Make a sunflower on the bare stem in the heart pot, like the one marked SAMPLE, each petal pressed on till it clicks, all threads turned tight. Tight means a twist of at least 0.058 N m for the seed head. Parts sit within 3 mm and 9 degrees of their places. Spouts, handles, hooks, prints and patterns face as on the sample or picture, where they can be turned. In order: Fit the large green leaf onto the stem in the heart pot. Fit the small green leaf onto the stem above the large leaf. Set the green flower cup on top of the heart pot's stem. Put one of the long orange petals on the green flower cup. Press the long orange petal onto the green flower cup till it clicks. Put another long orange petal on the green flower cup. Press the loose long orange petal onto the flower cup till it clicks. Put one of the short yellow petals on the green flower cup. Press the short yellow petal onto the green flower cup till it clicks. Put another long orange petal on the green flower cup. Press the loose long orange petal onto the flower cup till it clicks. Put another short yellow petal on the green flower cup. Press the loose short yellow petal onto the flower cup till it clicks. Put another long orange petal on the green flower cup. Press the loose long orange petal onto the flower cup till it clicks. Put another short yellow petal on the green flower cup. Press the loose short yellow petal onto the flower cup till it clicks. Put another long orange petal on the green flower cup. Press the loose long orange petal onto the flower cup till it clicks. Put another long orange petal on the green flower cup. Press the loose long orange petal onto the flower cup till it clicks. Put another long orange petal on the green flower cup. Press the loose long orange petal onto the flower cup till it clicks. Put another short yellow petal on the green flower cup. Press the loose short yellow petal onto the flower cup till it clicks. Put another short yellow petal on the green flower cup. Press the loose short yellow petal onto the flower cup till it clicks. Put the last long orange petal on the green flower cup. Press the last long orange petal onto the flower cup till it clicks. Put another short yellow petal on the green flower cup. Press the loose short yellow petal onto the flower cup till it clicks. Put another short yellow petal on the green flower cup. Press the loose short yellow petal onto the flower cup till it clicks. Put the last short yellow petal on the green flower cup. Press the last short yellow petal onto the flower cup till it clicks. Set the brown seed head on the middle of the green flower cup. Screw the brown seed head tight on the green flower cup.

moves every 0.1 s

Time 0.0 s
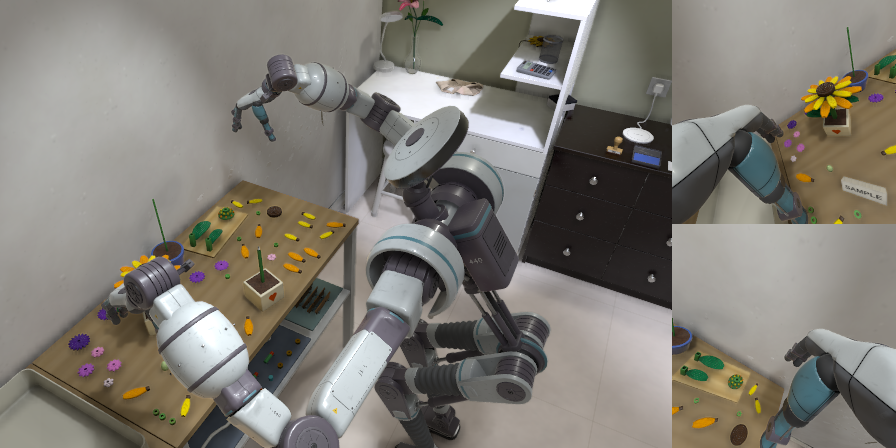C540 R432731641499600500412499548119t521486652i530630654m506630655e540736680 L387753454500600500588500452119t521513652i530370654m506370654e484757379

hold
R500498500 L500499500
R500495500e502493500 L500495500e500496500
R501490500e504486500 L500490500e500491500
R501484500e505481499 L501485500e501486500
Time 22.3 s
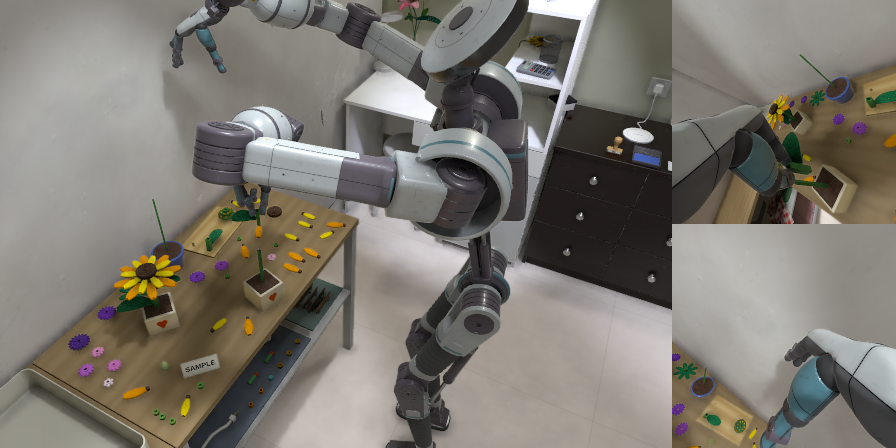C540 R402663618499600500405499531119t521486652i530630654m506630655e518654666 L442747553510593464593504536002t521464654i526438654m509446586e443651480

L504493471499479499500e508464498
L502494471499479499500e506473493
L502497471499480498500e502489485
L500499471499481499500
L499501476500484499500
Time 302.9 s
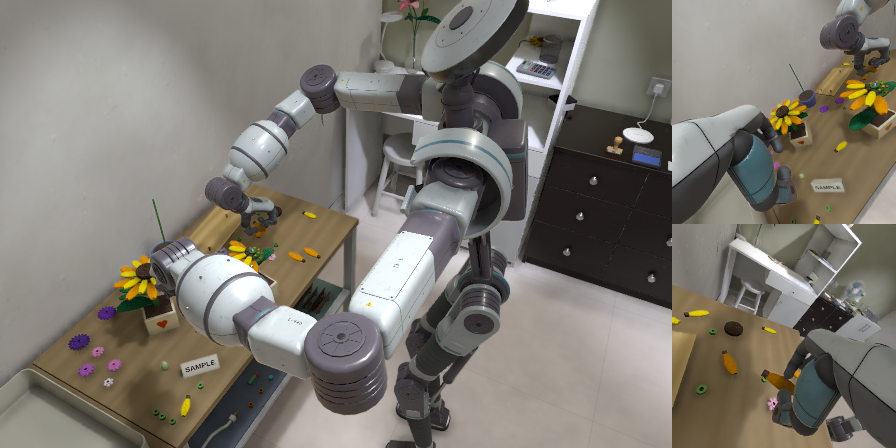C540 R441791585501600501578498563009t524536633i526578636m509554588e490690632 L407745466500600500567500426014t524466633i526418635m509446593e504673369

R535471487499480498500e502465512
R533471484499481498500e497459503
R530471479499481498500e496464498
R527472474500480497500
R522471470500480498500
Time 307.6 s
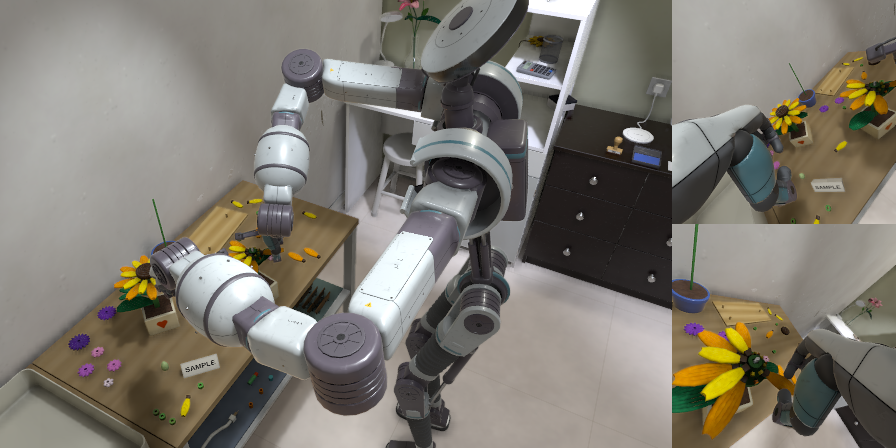C540 R456773539506600503486498599009t524536633i526578636m509554588e478668606 L407745466500600500567500426014t524466633i526418635m509446593e504673369

R500501501
hold
hold
hold
Rt500501500
Rt500499500i500499500
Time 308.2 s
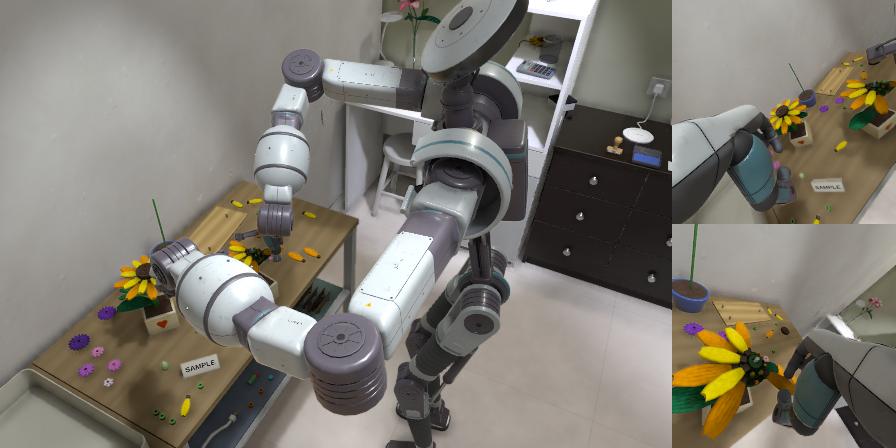C540 R456774539506600503486498599009t524536633i526578636m509554588e478668606 L407745466500600500567500426014t524466633i526418635m509446593e504673369

Ri500501500
Rt500499500
Rt500499500i500502500
Rt500498500i500502500
Rt500495500i499505500
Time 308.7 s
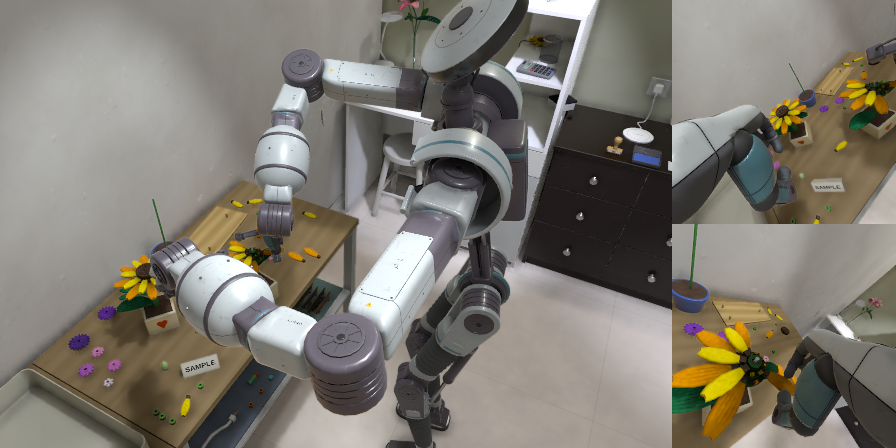C540 R456774539506600503486498599012t524534633i526580636m509554588e478668606 L407745466500600500567500426014t524466633i526418635m509446593e504673369

Rt500496500i499505500m500500501
Rt500499500m500500503
Rm500500504
R500497500
R500491500m500500502
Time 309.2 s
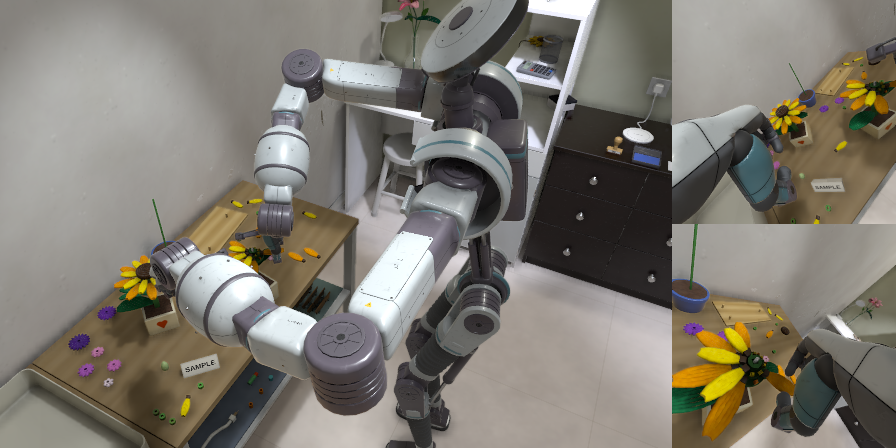C540 R456773539506600503486498599017t524532633i525585636m509554592e478668606 L407746466500600500567500426014t524466633i526418635m509446593e504673369

R500487500
R500486500
R500489500
hold
hold
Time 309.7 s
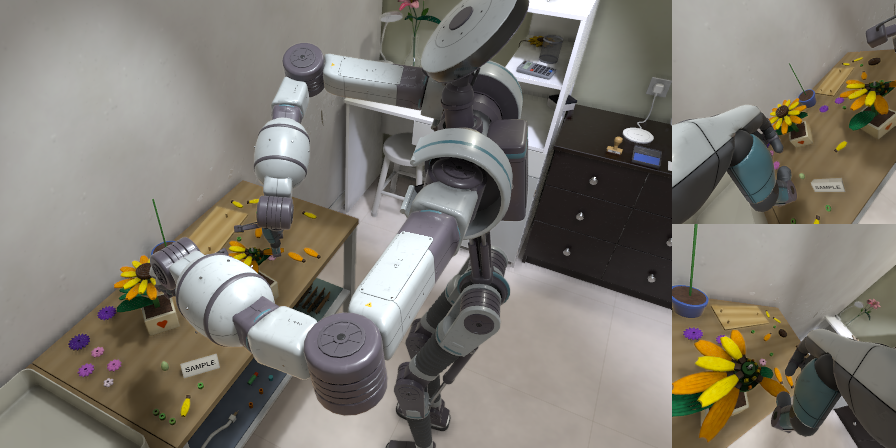C540 R456768539506600503486498599017t524532633i525585636m509554592e479664607 L407745466500600500567500426014t524466633i526418635m509446593e504673369

hold
R498499497t500497500i500503499
R497498495499500500500t500493500i499506499
R496498494498500500500t500490503i499509503
R495498494497500501500t497489509i498508507
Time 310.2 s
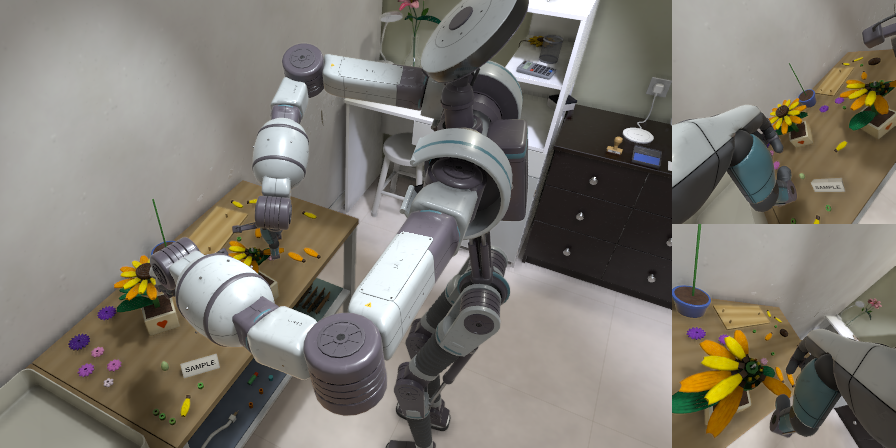C540 R455767537506600502486499599026t524526634i525590636m509554592e479664606 L407745466500600500567500426014t524466633i526418635m509446593e504673369

R494498493497500501500t496492511i498506509
R495498493497500501500t498495508i498504507
R497498495t498499502i499503504
Rt499500501
Rt500500501i500501501
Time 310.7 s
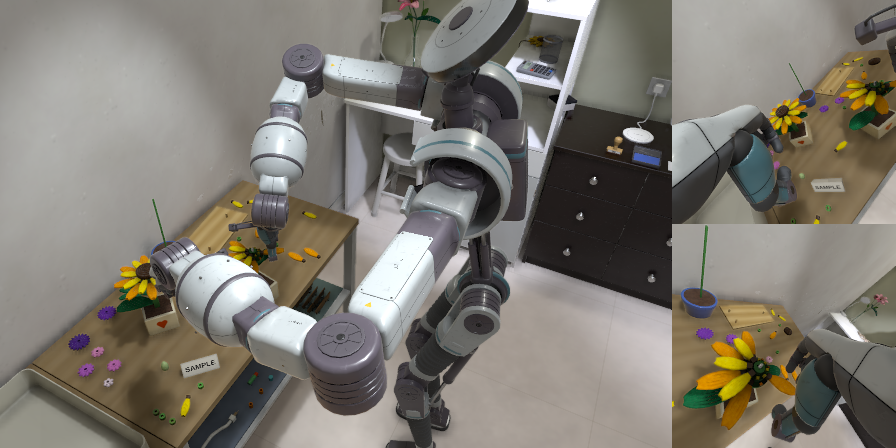C540 R453766534505600498486502599038t520518644i522599646m509554592e479664606 L407745466500600500567500426014t524466633i526418635m509446593e504673369

Rt502499501
R498500498498500500500
R496499494497500501500
R495498493497500501500
R495497492497500501500
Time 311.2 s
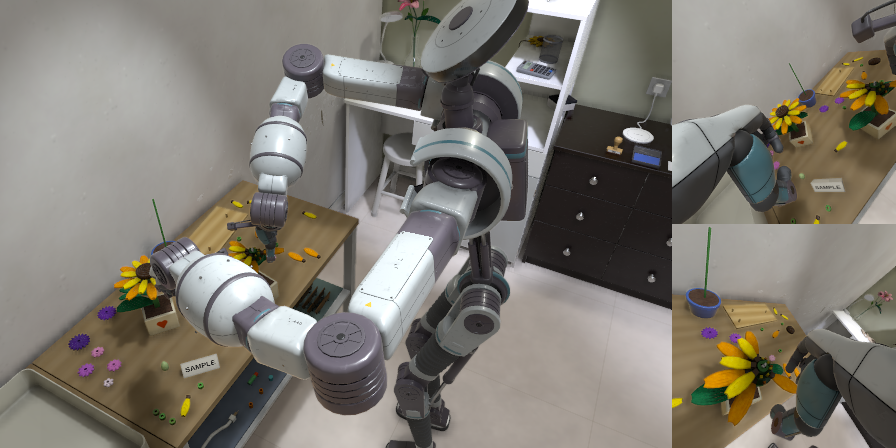C540 R452766532504600495486505599039t522517645i522599647m509554592e479664606 L407745466500600500567500426014t524466633i526418635m509446593e504673369

R494497493497500501500
R494498493497500501500
R495498493497500501500
R495498493497500501500
R496501494
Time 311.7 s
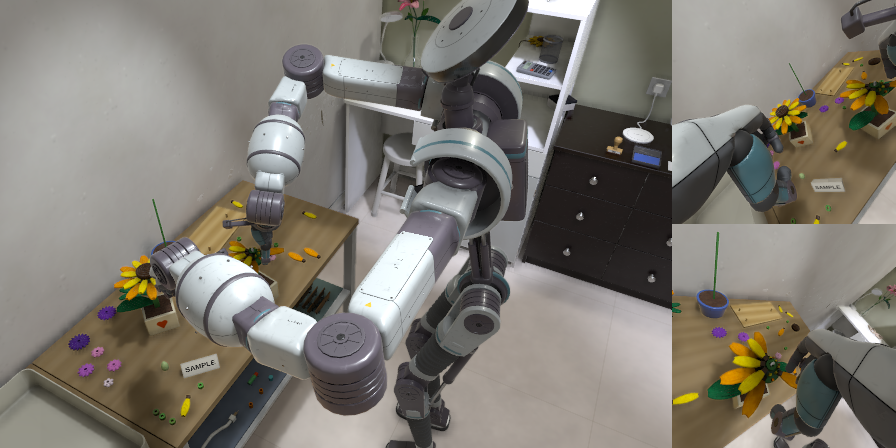C540 R449764528502599490486510598039t522517645i522599647m509554592e479665606 L407745466500600500567500426014t524466633i526418635m509446593e504673369

R497504495498500500500
R498508497
R499509500
R500510501
R500508502
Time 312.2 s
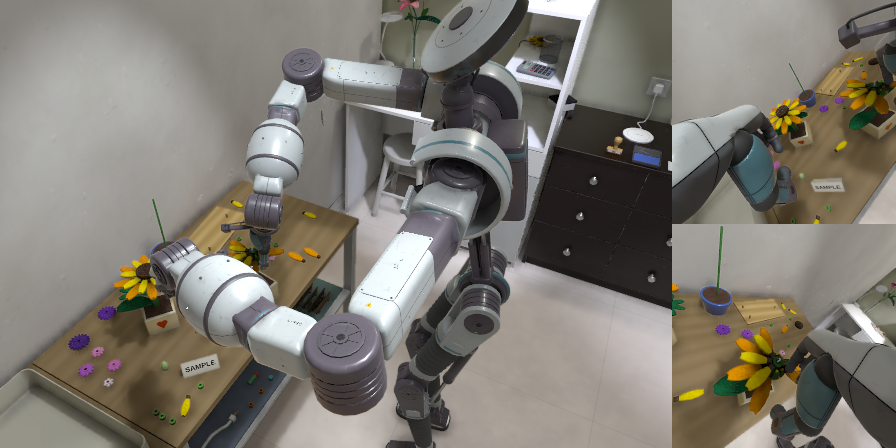C540 R448768527502599488486512598039t522517645i522598646m509554592e478667605 L407745466500600500567500426014t524466633i526418635m509446593e504673369

R500509502
R500510501i499503501
R499509500i499505502
Ri499506502
Ri499507502
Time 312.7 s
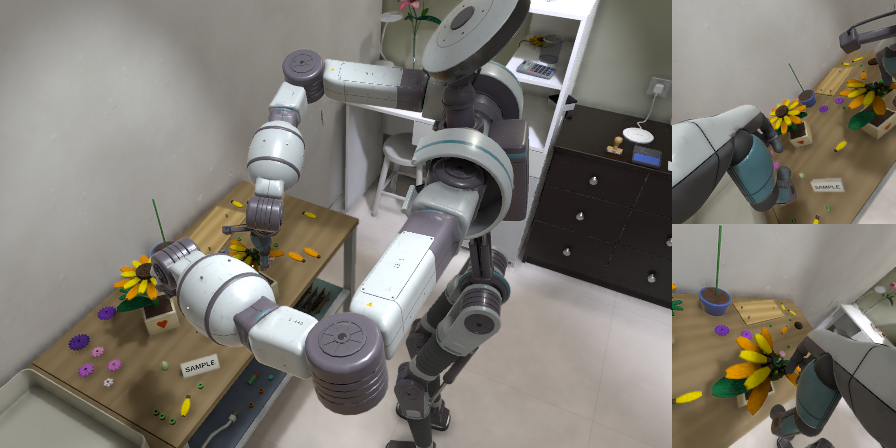C540 R448769527501599490486510598037t522517645i523595645m509554592e478668605 L407745466500600500567500426014t524466633i526418635m509446593e504673369

Ri499508503
R499507500i498509503
R499503500i498510503
R499497500
R499488501i498510502
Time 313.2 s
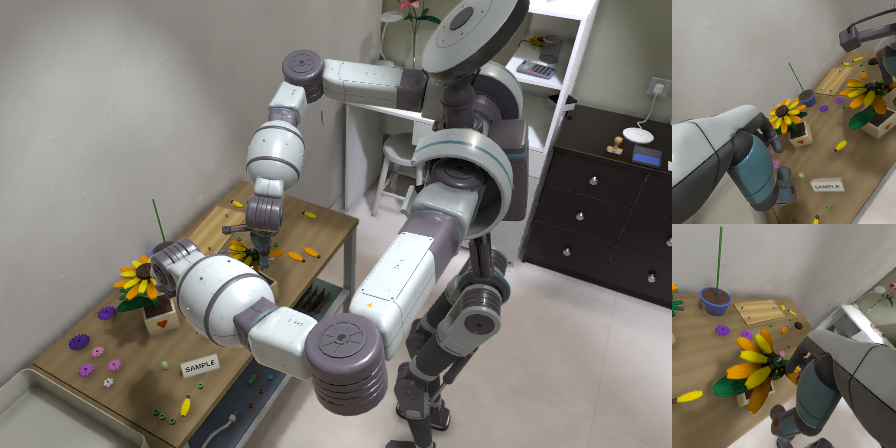C540 R448768527502599490486511598040t522517645i522600647m509554592e478667605 L407746466500600500567500426014t524466633i526418635m509446593e504673369

R499479501i499507501
R500478501i500498499
R501485500i501494499
R501494499i501494499
hold
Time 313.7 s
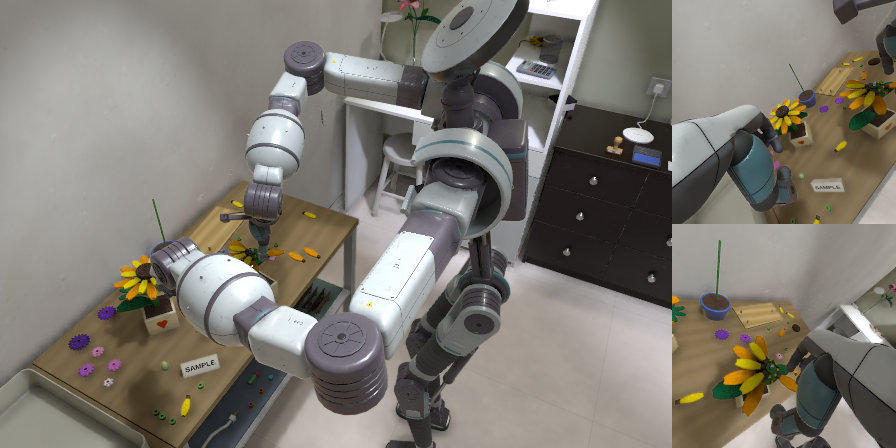C540 R448760527502599488486512598040t522517645i522601647m509554592e479663607 L407745466500600500567500426014t524466633i526418635m509446593e504673369

hold
hold
hold
hold
R499497501500498500500t501503494i501496494
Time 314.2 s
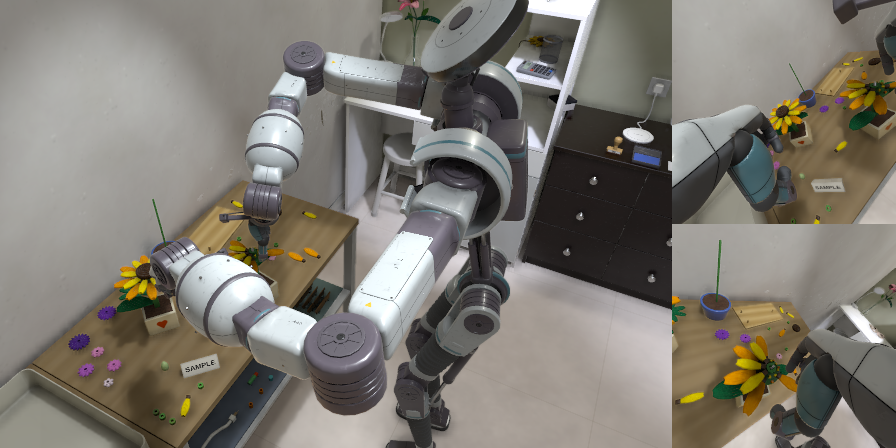C540 R448760527502599488486512598039t522517645i522600647m509554592e479663607 L407745466500600500567500426014t524466633i526418635m509446593e504673369

R495494504500495500500t502507488i502493488
R487493511501491501500t502509489i503491489
R481494517501487501500t501510494i502491495
R476497523501484500500t500500501i500499500
R473501527501482500500t501505498i501494498m500500498
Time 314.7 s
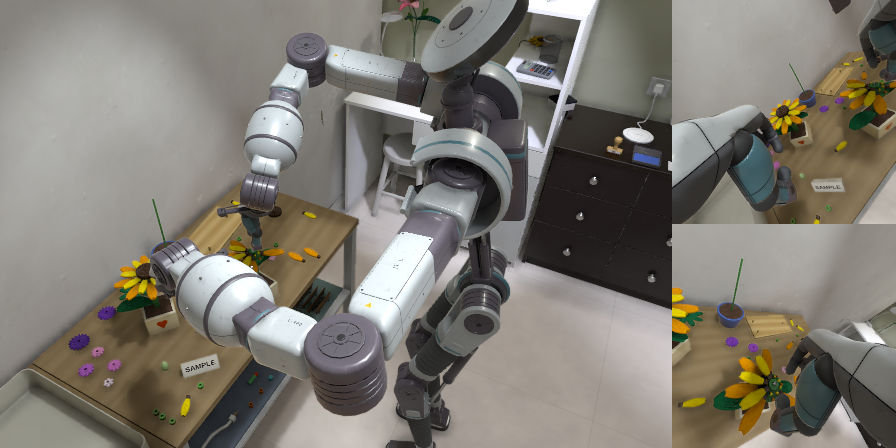C540 R440757534504599490467511594023t524528634i525588636m509554592e481658613 L407745466500600500567500426014t524466633i526418635m509446593e504673369

R473504529500481501500t500497499i500498499m500500501
R473506529500481501500t500501499i500496500m500500501
R474508530501481501500t500502500i500499501e511494524
R476510531501481501500t500504500e511496524
R478511531500481502500t500503499i500496499e513499526
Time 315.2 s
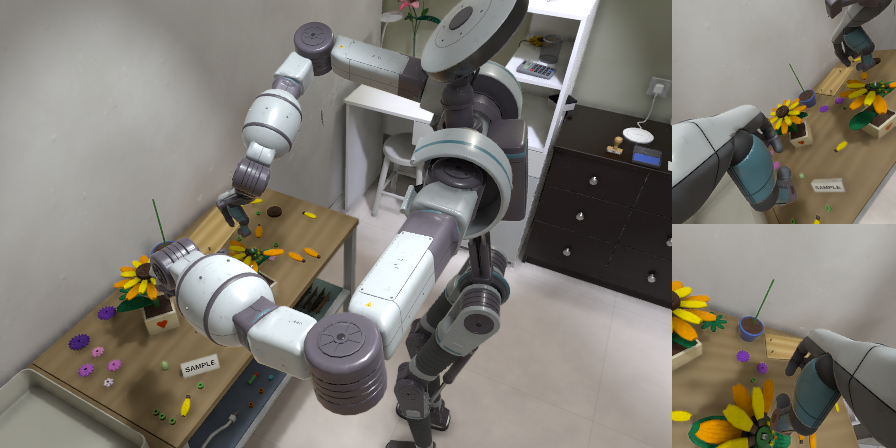C540 R426760550506600494437509577019t524530633i525585635m509554593e486655625 L407745466500600500567500426014t524466633i526418635m509446593e504673369

R481514532500482502500t501509497i502490496m500500496
R483515533500482502500t499500500i500500499m499500500
R486518533500481501500t500499501i500504501m500500501
R490521533500481501500
R495522532500481502500i499503501
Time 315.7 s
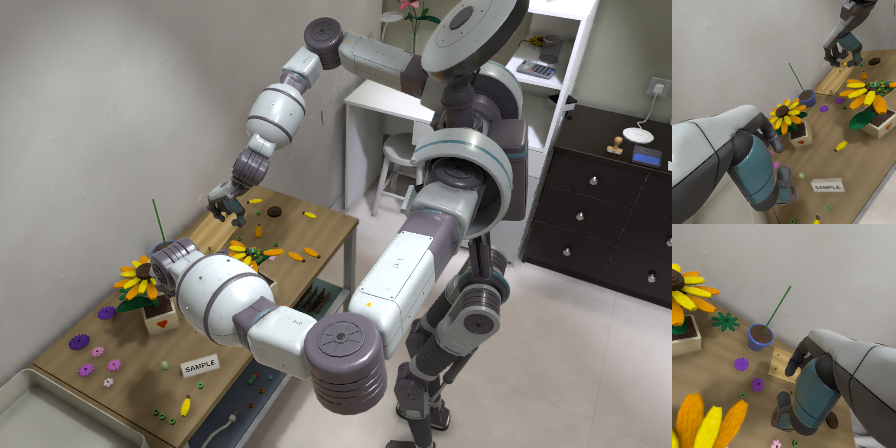C540 R418769567506600497414507551017t524532633i526584635m509554593e494657639 L407745466500600500567500426014t524466633i526418635m509446593e504673369

R502525531499481502500
R508525530499481502500
R515526527499481502500
R521526523500481502500e525517532
R526526519500481501500e529524534
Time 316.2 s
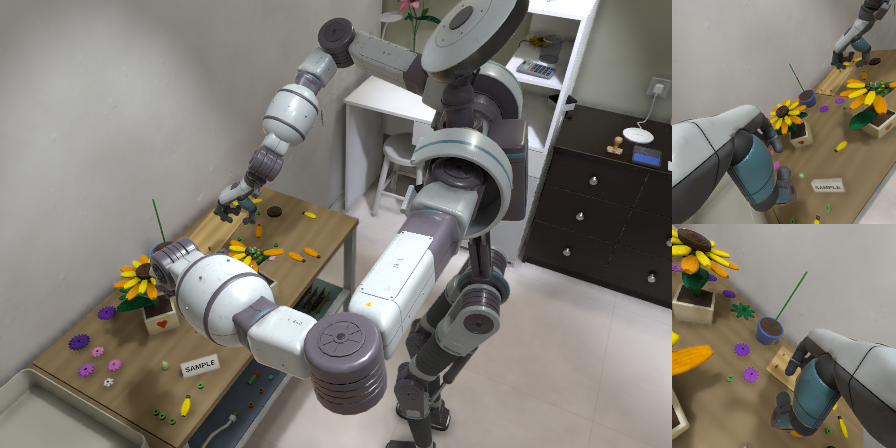C540 R422782582504600500402504518018t524531633i525585635m509554593e505664655 L407745466500600500567500426014t524466633i526418635m509446593e504673369

R529525515499481501500e533530535
R531521512499481501500e537532535
R534522510499481501500e539535533
R535521507499481501500e540534529
R535519505498482501500e540531525
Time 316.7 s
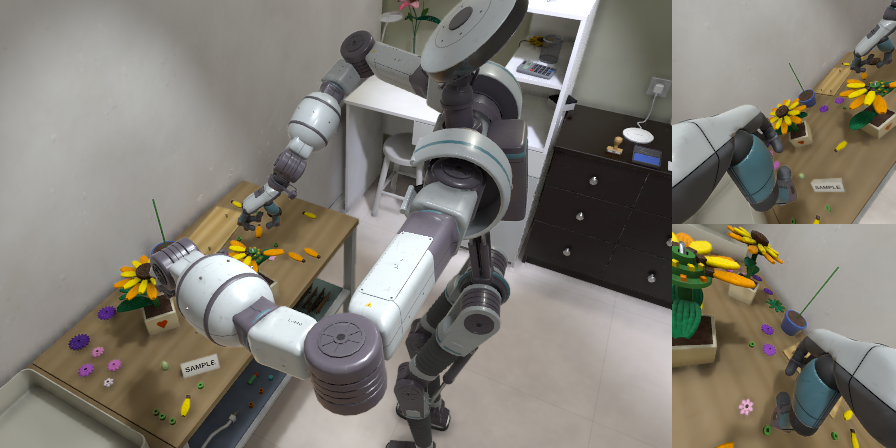C540 R439794588502600501402502483018t524531633i525585635m509554593e524680672 L407745466500600500567500426014t524466633i526418635m509446593e504673369

R535517503498482501500e536523521
R537519501499481501500e532518518
R537517500499481501500e530517515
R536516499499481501500e529514513
R537516498498481501500
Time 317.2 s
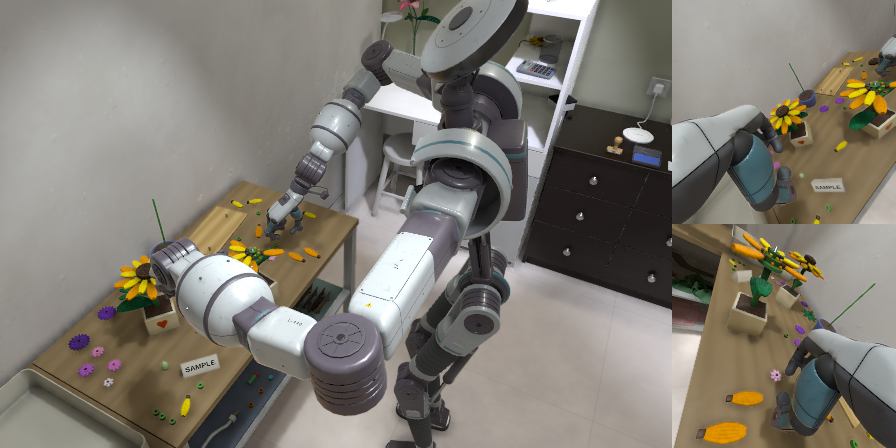C540 R459803589499600501413500450018t524531633i525585635m509554593e541691681 L407745466500600500567500426014t524466633i526418635m509446593e504673369

R536515498498482501500
R533514497499483500500
R528513496499485500500
R519510497499490499500
R512508499499494499500
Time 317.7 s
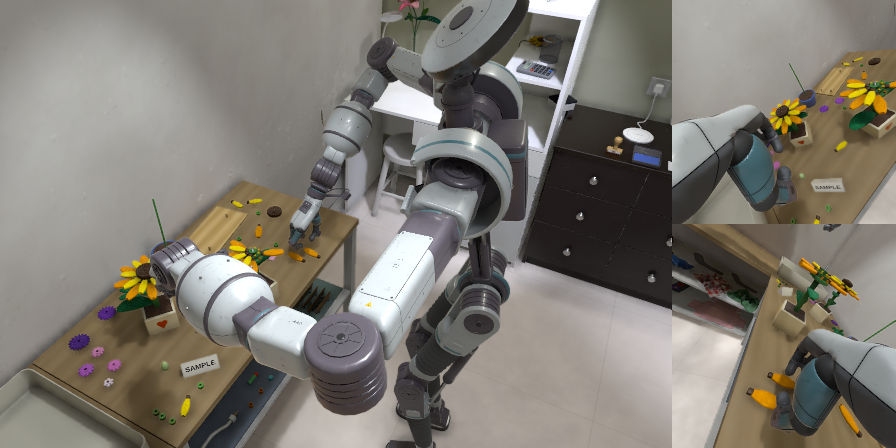C540 R474810587498600498431497428018t524531633i525585635m509554593e545688683 L407745466500600500567500426014t524466633i526418635m509446593e504673369

R504503499500497499500
hold
hold
hold
hold
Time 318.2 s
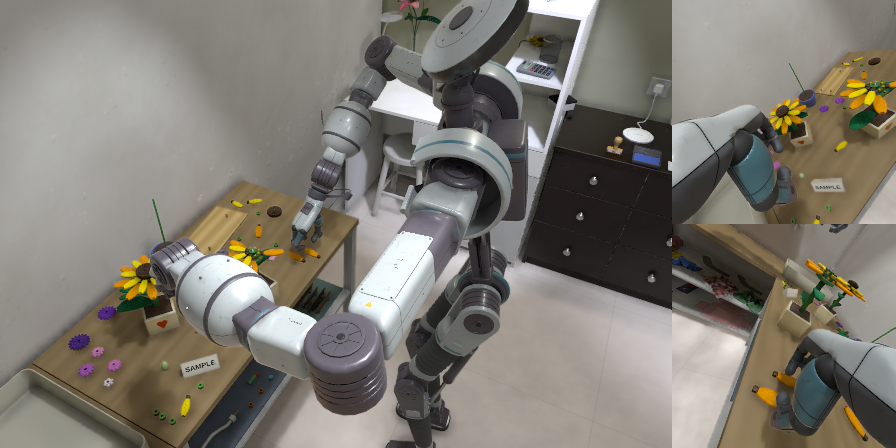C540 R475811587498600498433498426018t524531633i525585635m509554593e543687682 L407745466500600500567500426014t524466633i526418635m509446593e504673369

hold
hold
R501504501500499500500
R501509503500498500500
R502515504500497500500
R502518505500497500500
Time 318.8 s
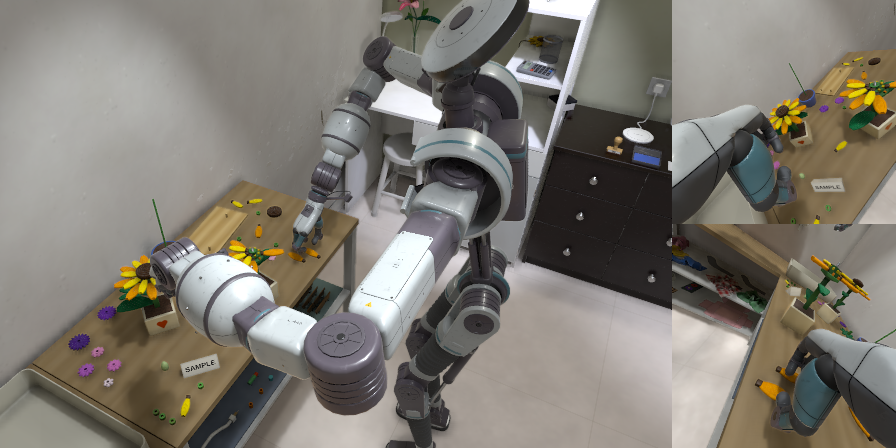C540 R476815588498600498435498424018t524531633i525585635m509554593e542687682 L407745466500600500567500426014t524466633i526418635m509446593e504673369

R502518504500498500500
R502515502500498500500
R501511501
R500508501
R500505500
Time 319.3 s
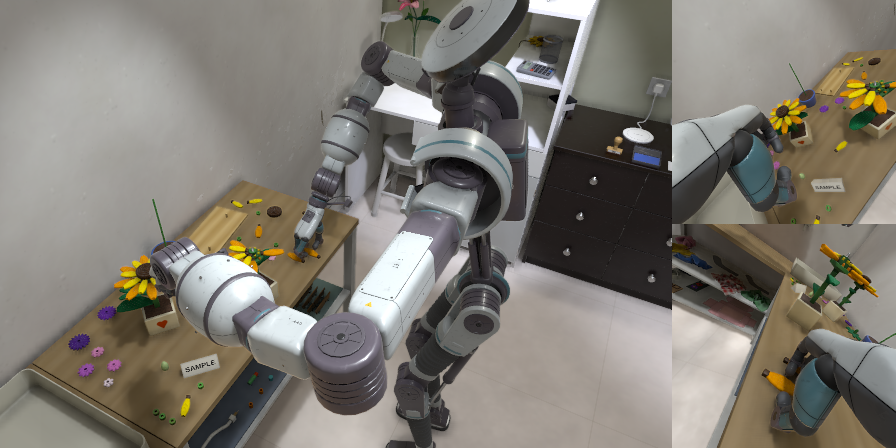C540 R477821589498600498437497422018t524531633i525585634m509554593e540691680 L407745466500600500567500426014t524466633i526418635m509446593e504673369

Ri500500501
hold
hold
Rt500504500i500497500
Rt500505500i501495500
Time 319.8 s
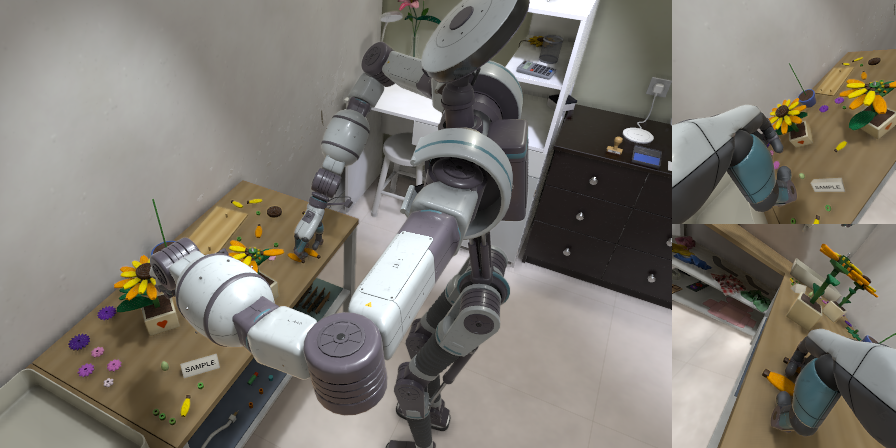C540 R477822589498600498437497422016t524533633i525584635m509554593e541691681 L407746466500600500567500426014t524466633i526418635m509446593e504673369

hold
Ri501495500
Ri501495500
Rt500501500
Rt500498500i500499500m500500499
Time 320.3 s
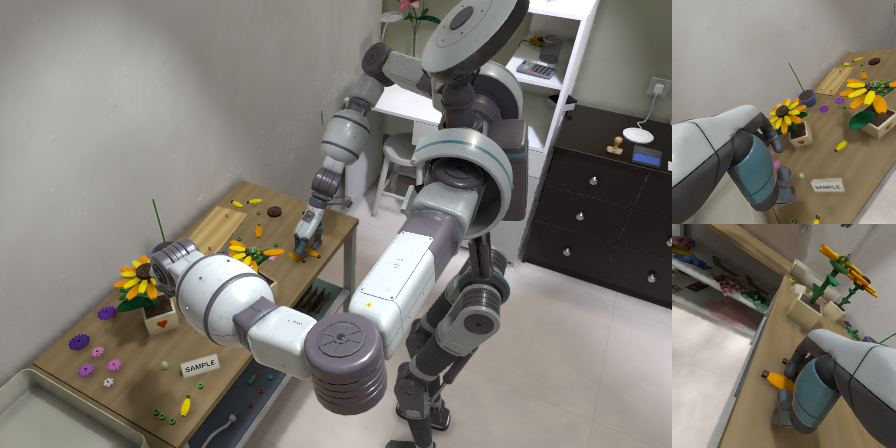C540 R476821589498600497437497423011t524536633i526580636m509554593e541692681 L407745466500600500567500426014t524466633i526418635m509446593e504673369

Rt500498499m500500498
Rt500500499i500498499m500500497
Rm500500497
Rm500500497
hold
hold
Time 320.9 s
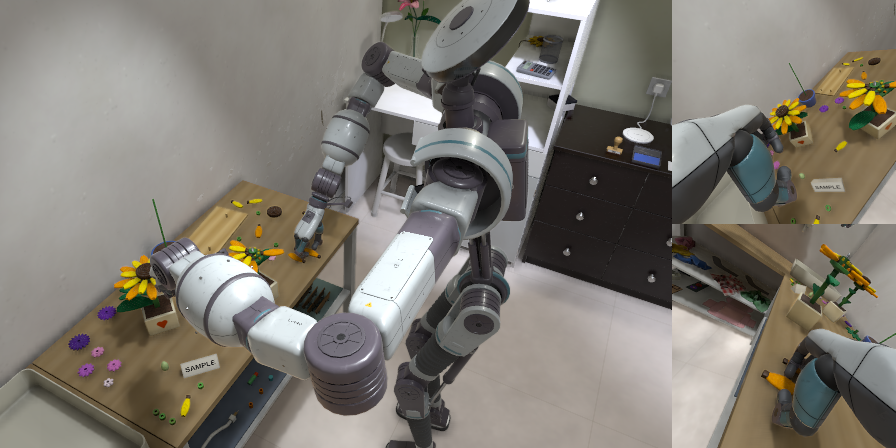C540 R477821589498600497437497422011t524536633i526580635m509554588e541692681 L407745466500600500567500426014t524466633i526418635m509446593e504673369

hold
R500501502
R500498502
R500494501
R500490500
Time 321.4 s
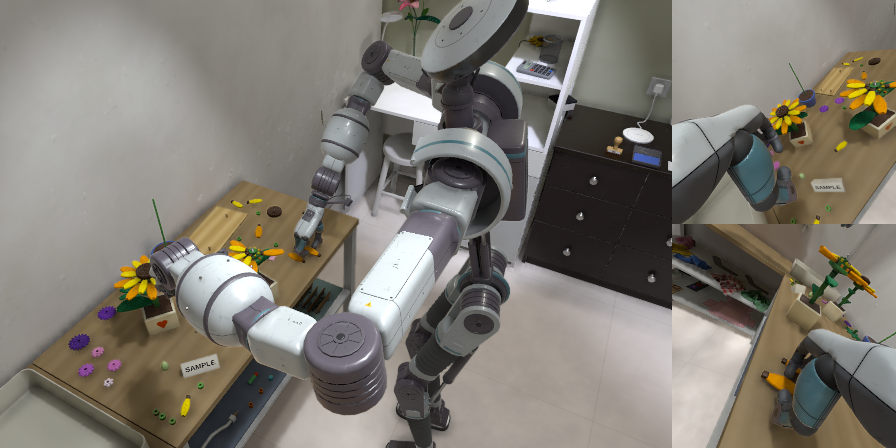C540 R477820589498600498437497422011t524535633i526579635m509554588e541690681 L407745466500600500567500426014t524466633i526418635m509446593e504673369

R500485500
R500480500
R500481500
R500486500
R500492500
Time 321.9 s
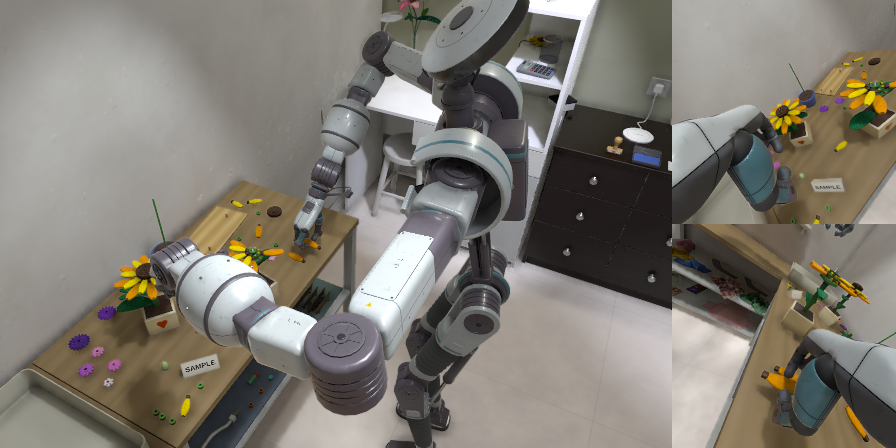C540 R477811589498600498437497423011t524535633i526579635m509554588e541683682 L407745466500600500567500426014t524466633i526418635m509446593e504673369

hold
hold
hold
R500496499500502500500
R499491498500503500500
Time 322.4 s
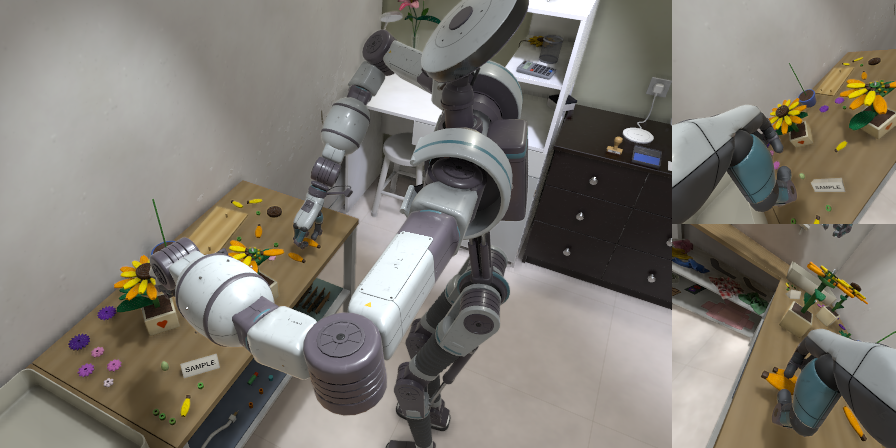C540 R476810589499600498435498424011t524535633i526579635m509554588e541682682 L407745466500600500567500426014t524466633i526418635m509446593e504673369

R497482496500506501500
R493475493500508501500
R488468488500511500500t500501500e510503505
R482462483501514501500e502503501
R478460479501516501500e495505498
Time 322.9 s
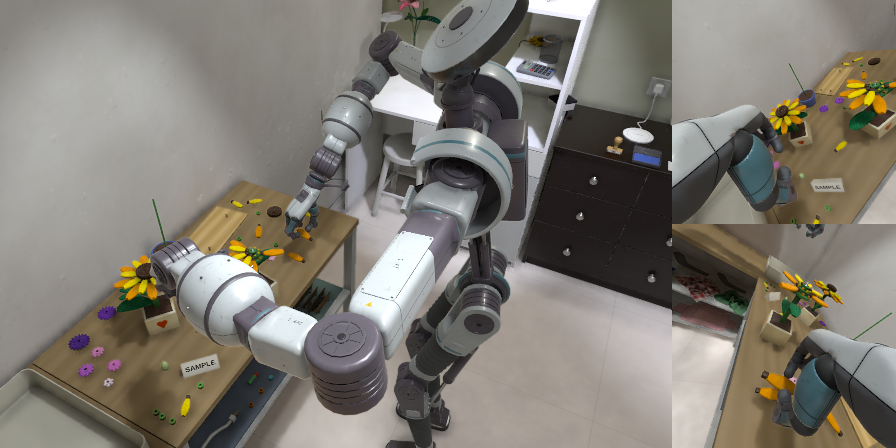C540 R470794583497600499422497438010t524536633i526579635m509554588e546684684 L407745466500600500567500426014t524466633i526418635m509446593e504673369

R476460476501516501500
R475462474501516501500
R473464472501516501500
R472466472501516501500
R471467471501516501500
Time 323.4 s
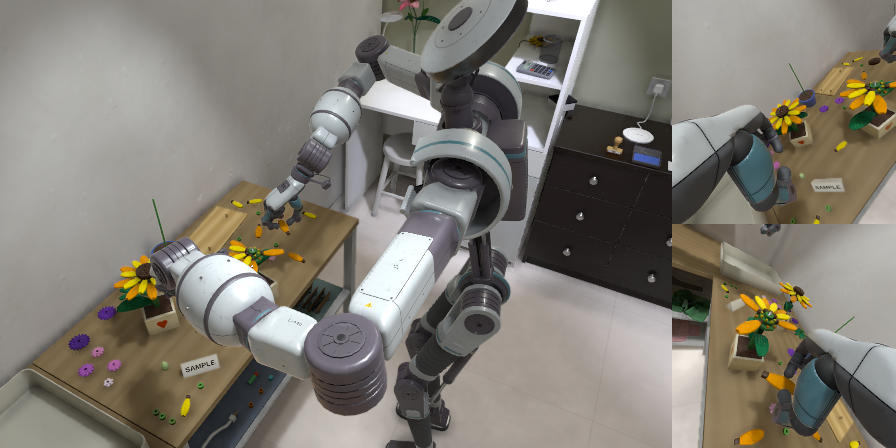C540 R456774569497600501407497464010t524536633i526579635m509554588e534685678 L407745466500600500567500426014t524466633i526418635m509446593e504673369

R470470469502516501500e456494471
R469473469502515501500
R470479470502514501500
R474489473501512500500
R480500480501510500500
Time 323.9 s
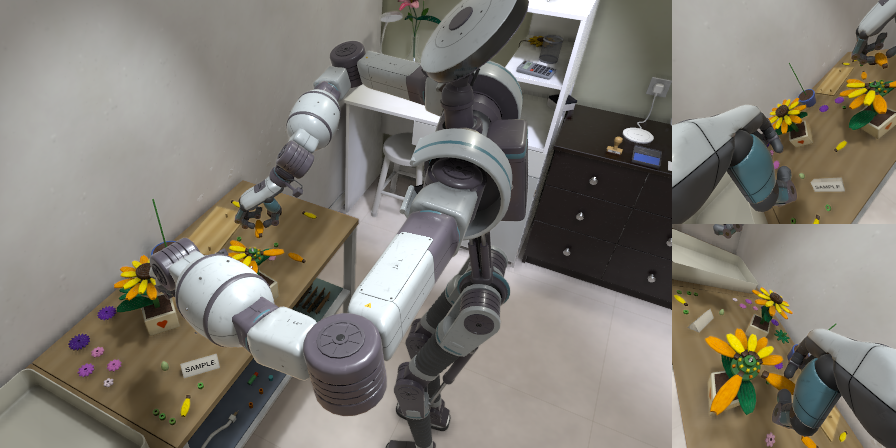C540 R441763554497600504401498489010t524536633i526579635m509554588e513683662 L407746466500600500567500426014t524466633i526418635m509446593e504673369

R487510488501508501500
R494513494
R498511498500502501500
R499507500
R499505501
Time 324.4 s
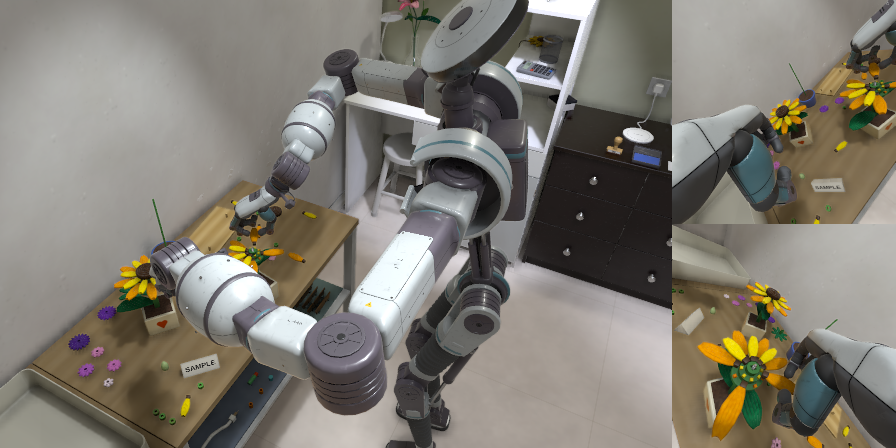C540 R438768552497600505400497495010t524536633i526579635m509554588e507688657 L407745466500600500567500426014t524466633i526418635m509446593e504673369

R499503501
R499502500
R499502500
hold
hold
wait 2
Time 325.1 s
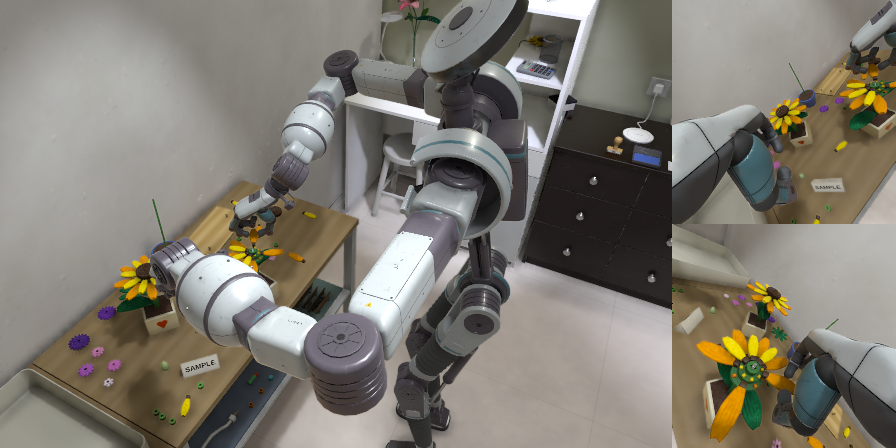C540 R438769552497600505400497495010t524536633i526579635m509554588e508688656 L407745466500600500567500426014t524466633i526418635m509446593e504673369

R499502501
R498504502500499500500
R498505503
R498505503
R499505502
